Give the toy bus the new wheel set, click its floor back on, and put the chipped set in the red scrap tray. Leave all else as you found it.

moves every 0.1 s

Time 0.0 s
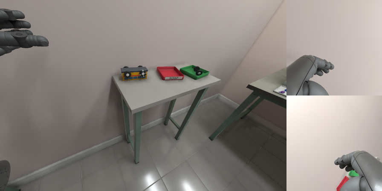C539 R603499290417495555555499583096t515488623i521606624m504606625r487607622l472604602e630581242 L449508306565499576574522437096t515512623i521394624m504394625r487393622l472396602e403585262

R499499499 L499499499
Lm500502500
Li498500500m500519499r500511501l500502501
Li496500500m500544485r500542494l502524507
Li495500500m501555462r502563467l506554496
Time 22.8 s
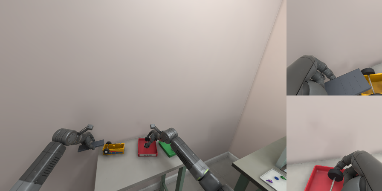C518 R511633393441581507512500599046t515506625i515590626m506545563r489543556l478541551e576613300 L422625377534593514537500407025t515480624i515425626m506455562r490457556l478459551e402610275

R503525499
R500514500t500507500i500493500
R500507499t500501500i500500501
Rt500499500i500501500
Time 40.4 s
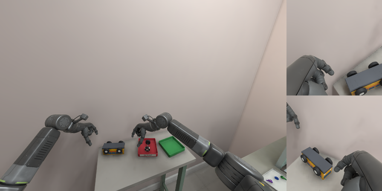C518 R491607369454585475452501588047t515504624i515589626m506544574r490540566l479539559e583588311 L426606372537593500507497400052t515499625i515408626m506456574r490460565l478461559e400600280

hold
R501499499500501500500
hold
hold
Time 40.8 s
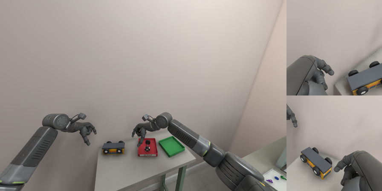C518 R491607369454585475453501588047t515504624i515589626m506544574r490540566l479539559e583588310 L425605372537593500507497400052t515499625i515408626m506456574r490460566l479460560e400599280

L500499499
hold
hold
hold
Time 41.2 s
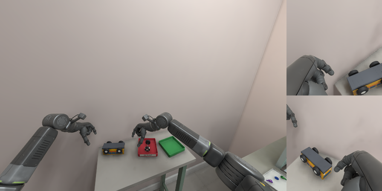C518 R491607369454585475453501588047t515504624i515589626m506544574r490540566l479539559e583588310 L425606372537593500507497400052t515499625i515408626m506456574r490460566l479460560e400599280

L501499499
hold
hold
hold
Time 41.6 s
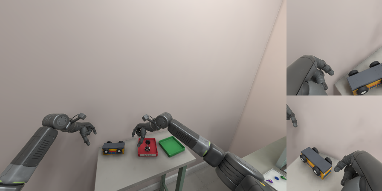C518 R491607369454585475453501588047t515504624i515589626m506544574r490540566l479539559e583588310 L425606372536593500507497400052t515499625i515408626m506456574r490460566l479460560e400599280

done
